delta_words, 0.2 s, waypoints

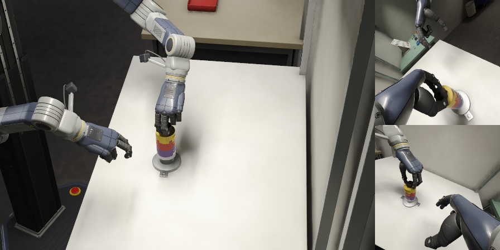R -230 1157 1190, 4 95 32, 99 0 -13, 84, tips 15 -2 124, 24 96 125, 7 96 126, -10 40 66, -21 40 59. L -80 1203 1340, 1 100 -1, 29 0 96, 27, tips 23 -25 124, 24 -70 126, 4 -65 125, -10 -41 57, -22 -41 52. Base. Camera 1357, -1 67 74, 100 1 0

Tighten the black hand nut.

R left 1 away 1 tipaway 0t500500500i500500500m500500500r500500500l499500500 L left 2 cw 10 close 15t485472489i498518495m501510496r499499499l501500500 B500500500
